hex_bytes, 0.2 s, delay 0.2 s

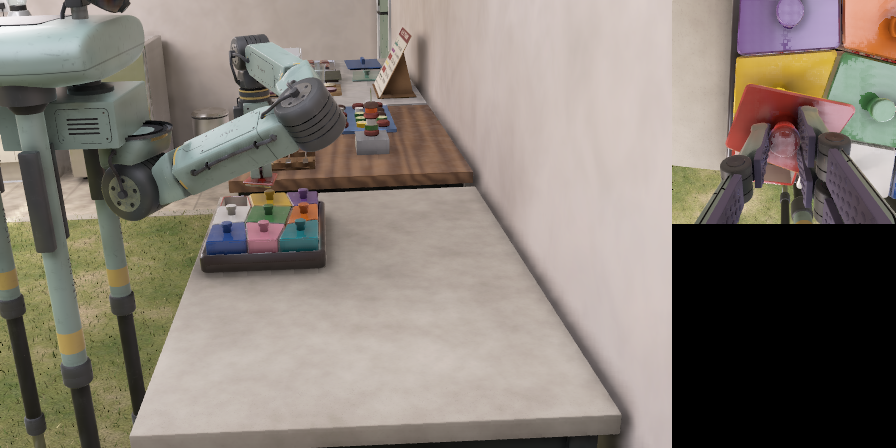R -179 453 1576, 1 100 0, 15 0 -99, 20. Base. Camera 1409, -1 35 94, 100 4 0

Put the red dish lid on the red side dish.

7587A58B57FC7FA73AFEF800800800
